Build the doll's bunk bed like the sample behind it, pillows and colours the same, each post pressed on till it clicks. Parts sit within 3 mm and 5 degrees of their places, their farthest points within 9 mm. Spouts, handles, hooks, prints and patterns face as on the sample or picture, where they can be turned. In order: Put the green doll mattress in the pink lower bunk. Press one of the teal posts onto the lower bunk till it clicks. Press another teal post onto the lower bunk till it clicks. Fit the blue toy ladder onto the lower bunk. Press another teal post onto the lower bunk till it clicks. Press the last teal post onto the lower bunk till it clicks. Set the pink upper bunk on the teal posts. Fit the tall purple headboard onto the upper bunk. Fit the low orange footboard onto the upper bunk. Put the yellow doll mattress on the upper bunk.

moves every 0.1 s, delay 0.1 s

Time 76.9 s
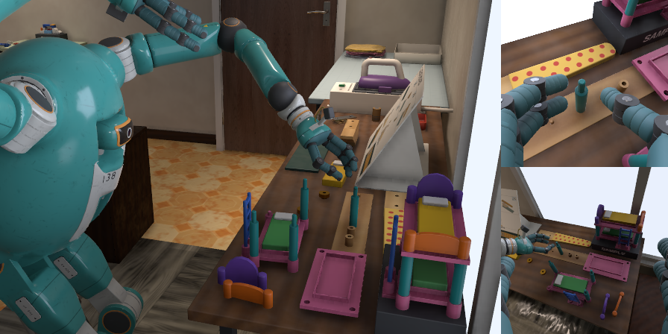C522 R477525474585551513511507401126t500425646i512574647m488574647e391530411 L553611532558559444430500428029t500524645i512477646m488477647e487550626

hold
hold
L503508498
L505516496500500501500
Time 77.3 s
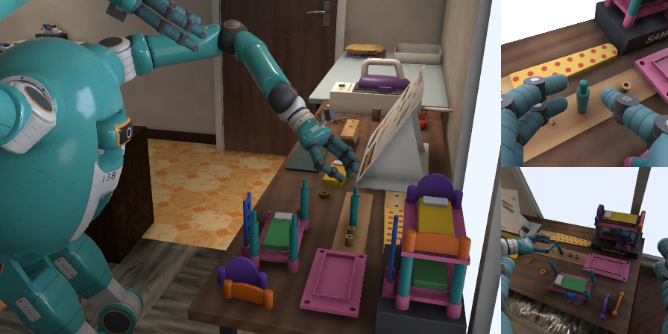C522 R476525474585551513511507401126t500425646i512574647m488574647e391530411 L553612531558559444431500428029t500524645i512477646m488477647e487551626

L507524494
L507526493
L506525494
L505520495e503513490
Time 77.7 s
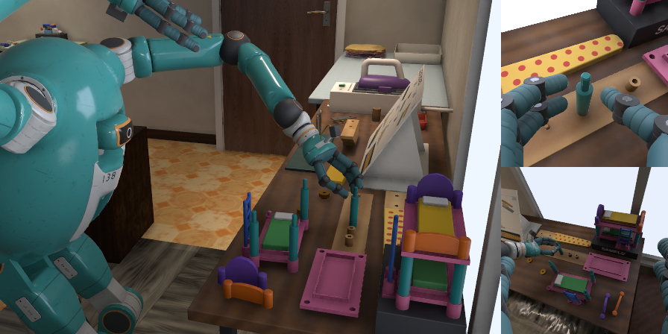C522 R477525474585551513511508401126t500425646i512574647m488574647e391530411 L556622529558559444431499428029t500524645i512477646m488477647e489559622

L504516496
L503512497
hold
L500502500
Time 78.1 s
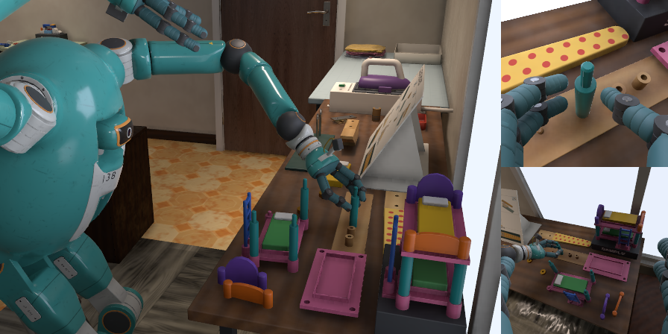C522 R477525474585551513511507401126t500425646i512574647m488574647e391530411 L558628527558559444431499428029t500524645i512477646m488477647e490563619

hold
Lt500496500i500503500m500505500
Lt500495500i500504500
Lt500495500i500504500m500505500
Lt500495500i500504500m500505500
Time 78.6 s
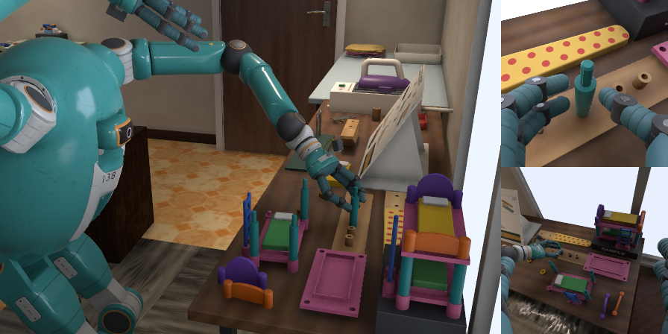C522 R477525474585551513511507401126t500425646i512574647m488574647e391530411 L558628527558559444431500428022t500520645i512480646m488481647e490563619

Lt500495500i500504500m500505500
Lt500495500i500504500m500505500
Lt500495500i500504500m500506500
Lt500499499i500500501m500501499
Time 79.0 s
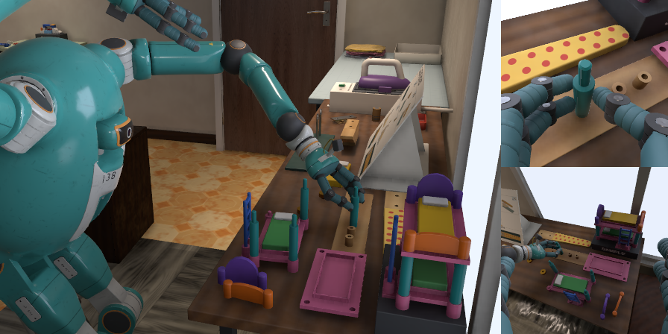C522 R477525474585551513511508401126t500425646i512574647m488574647e391530411 L558628527558559444431500428014t500515646i512484647m488485647e490563619

Lt500485493i500511496m500512495
Lt500470482i500523489m500524488
L500499500t500463473i500531482m500531482
L500495500t500464475i500531483m500530483
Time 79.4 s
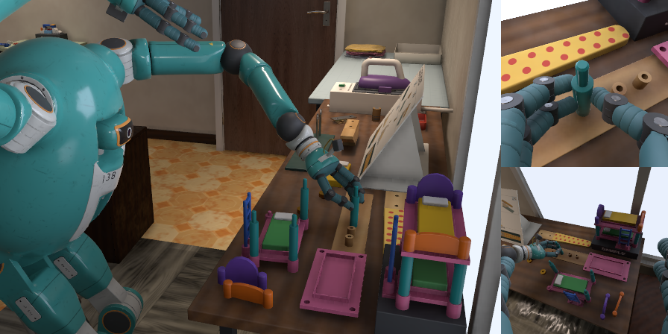C522 R477525474585551513511508401126t500425646i512574647m488574647e391530411 L558628527558559444431500428009t500512644i512485646m488488646e490563619

L501490499i500532483m500530483
L501487499
L500485500
L500485501
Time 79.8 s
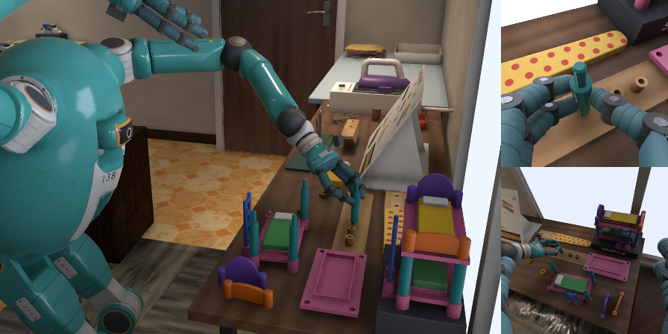C522 R477525474585551513511508401126t500425646i512574647m488574647e391530411 L558623527558559444431500428008t500511644i512485646m488488646e489559619

L500487500
L500493500
hold
hold
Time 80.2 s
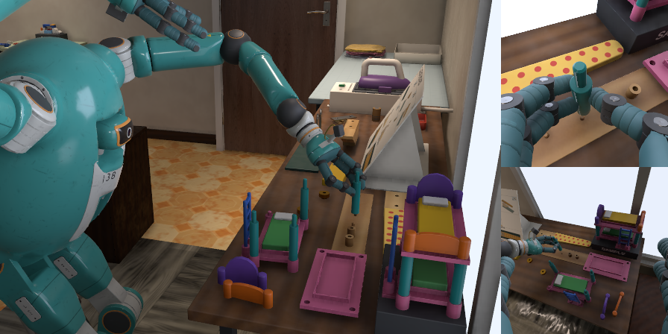C522 R477525474585551513511508401126t500425646i512574647m488574647e391530411 L558619527558559444431500428008t500511644i512485646m488488646e489556620

hold
L496494507501501500500
L491488516501503500500
L485481527501504500500t500466477i500532482
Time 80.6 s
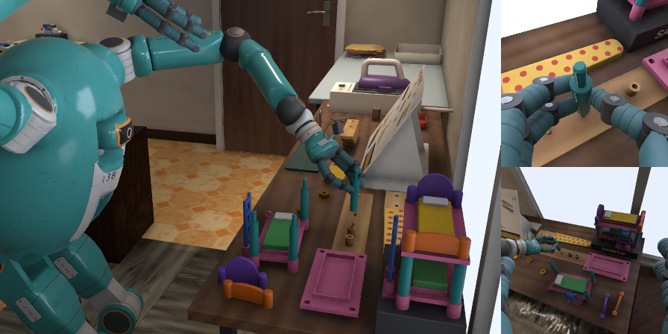C522 R477525474585551513511508401126t500425646i512574647m488574647e391530411 L556616531557560443429500429008t500511644i512485646m488488646e488553623

L478479535502506500500
L471478537503507500500e478466537
L465481534502507500500e476469536
L459486525502507500500
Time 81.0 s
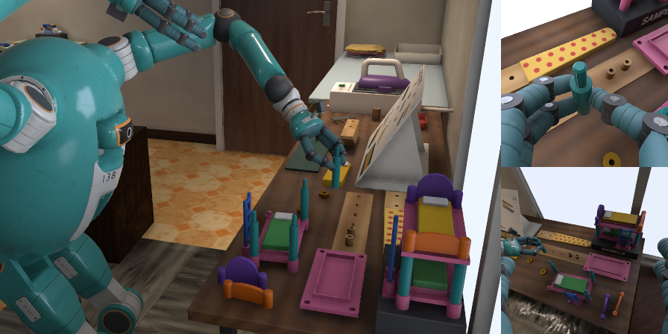C522 R477525474585551514511508401126t500425646i512574647m488574647e391530411 L544607545552561440423503436008t500512644i512485646m488488646e479541639

L455492514502507501500
L453496499502507500500
L453500485502507500500
L456507474502507500500e507509495
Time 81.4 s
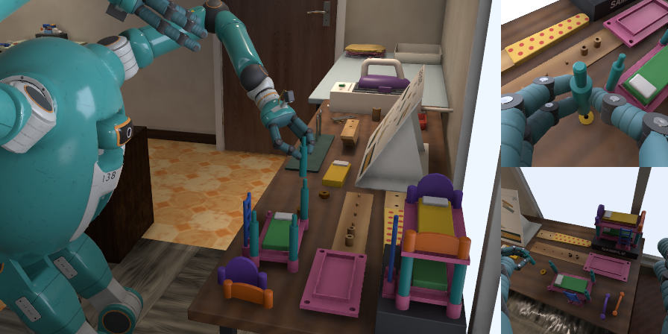C522 R476525474585551513511508401126t500425646i512574647m488574647e391531411 L524605546546563437417505444008t500512644i512485646m488488646e474539647

L462513468501507500500e513512486
L470516469501506500500e516516483
L478517474501505500500e515517482
L487519484500504500500e511517487
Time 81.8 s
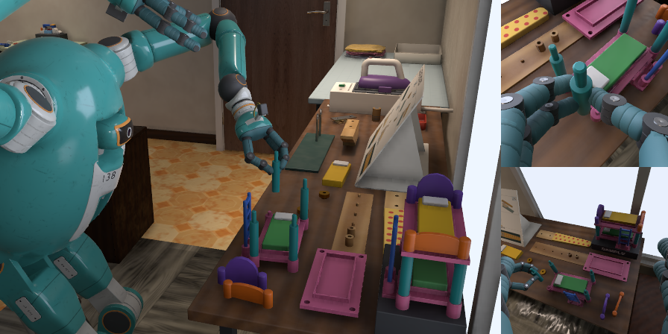C522 R477525474585551513511508401126t500425646i512574647m488574647e391530411 L511612534541564435413506452008t500512644i512485646m488488646e480546640

L494518493t500466478i500533481e506516494
L498512499
hold
hold
